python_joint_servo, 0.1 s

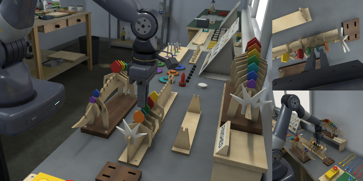R joints -5 35 86 0 58 5, 516 40 150, 0 0 -100, 0 -100 0, 15. Torso joints 505. Base. Camera 721 -600 491, -30 86 -42, 94 35 4
arm.servo_j([-0.085, 0.618, 1.503, 0.001, 1.018, 0.081])
arm.gripper.move(0.015)
torso.move(0.505)
base.move(0.000, 0.000, 0.000)

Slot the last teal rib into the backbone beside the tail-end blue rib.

arm.servo_j([-0.086, 0.651, 1.517, 0.001, 0.972, 0.082])
